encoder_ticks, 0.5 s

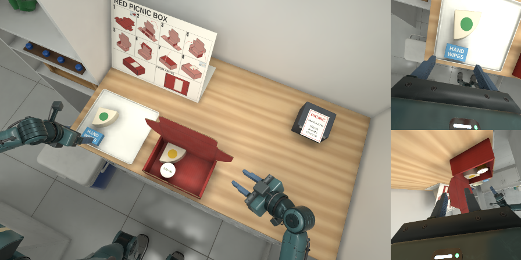R joints 22 42 -9 100 90 -78 130, 493 -222 160, 29 76 -58, -93 37 1, 40. L joints 54 82 -67 121 67 -68 42, 412 360 111, 31 -1 -95, -1 -100 0, 91. Torso joints 488. Base. Camera 317 -143 967, 31 14 -94, 41 -91 0
2298,2528,1950,3184,3069,1160,3533,40,2667,2980,1286,3430,2815,1274,2524,91,488,0,0,2048

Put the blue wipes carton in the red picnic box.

2299,2528,1950,3184,3069,1159,3533,40,2629,2889,1218,3312,2735,1359,2520,91,488,0,0,2048
